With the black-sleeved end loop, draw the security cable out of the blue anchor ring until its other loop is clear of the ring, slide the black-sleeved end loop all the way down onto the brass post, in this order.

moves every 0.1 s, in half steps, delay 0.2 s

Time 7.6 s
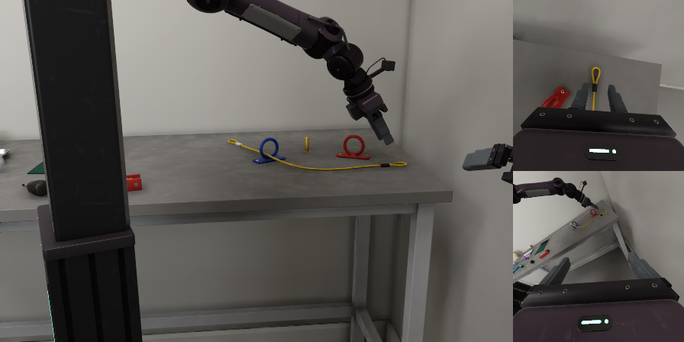C518 R577558415490534594592540495110e531472333 L574590578549587509517500401036e474497548

L506540508
L502538505
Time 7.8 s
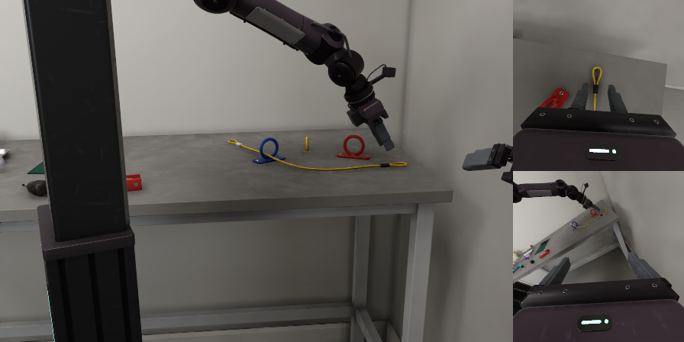C518 R577558415490534593592540495110e531472333 L575595579549587508517500401036e479497546

L499532503
L496526502
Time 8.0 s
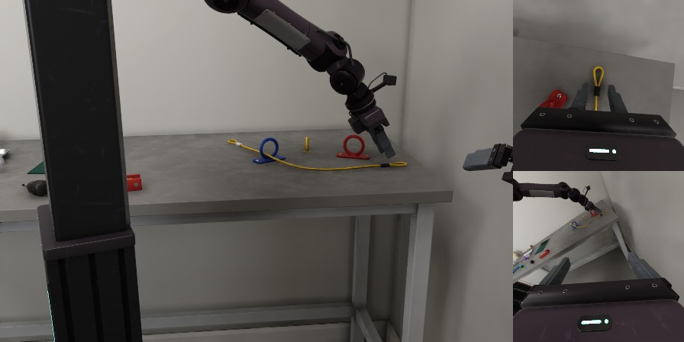C518 R577558415490534594592540495110e531472333 L576599579549587508517500401036e485497544

L496520500
L497508497
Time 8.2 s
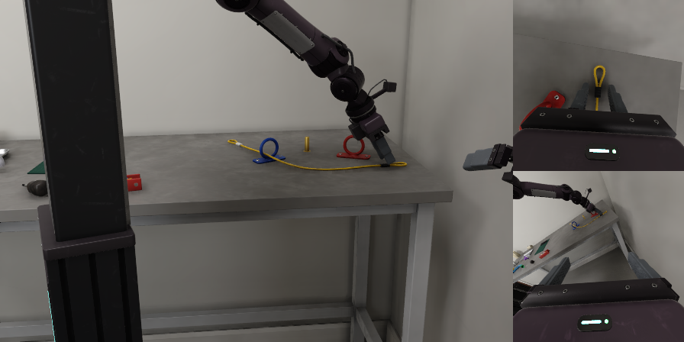C518 R577558415490534594592540495110e531472333 L576602580549587509517500401036e490496541

L497500497
hold
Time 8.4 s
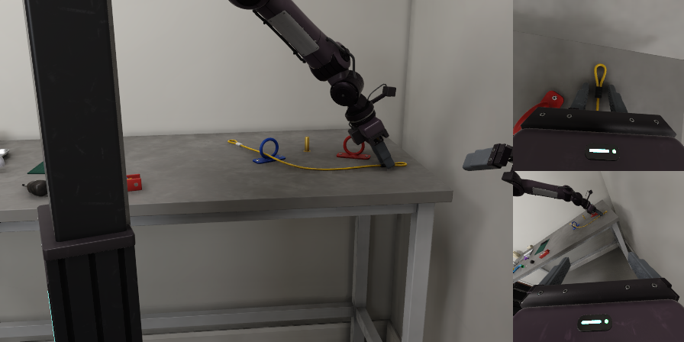C518 R577558415490534594592540495110e531472333 L576603579549587509517500401036e494495539

L495496498500500500464
hold
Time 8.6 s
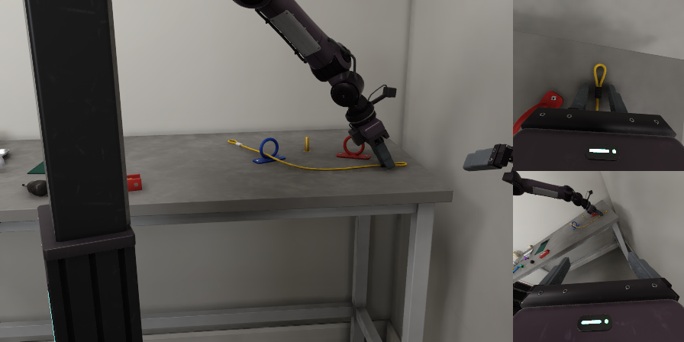C518 R577558415490534594592540495110e531472333 L576603579549587509517500401036e495494539

hold
hold
